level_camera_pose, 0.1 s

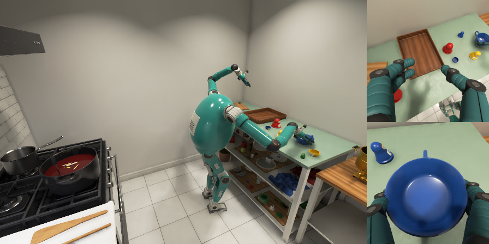R 980 758 1271, 71 65 27, 35 0 -94, 122, tips 0 -76 144, 12 65 147, -12 62 148. L 657 401 1799, 67 74 -5, -8 0 -100, 49, tips 0 34 146, 12 -33 147, -12 -33 146. Base. Camera 795, -2 40 91, 100 4 0
R745690568571565527535500406122t500500500i500500500m500500500 L664600700567574495492500400049t500500500i500500500m500500500 B500500500

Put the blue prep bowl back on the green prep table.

R745689568571565527535501406108t500517506i500479504m500478503 L664600700567574494492500400050m500501500
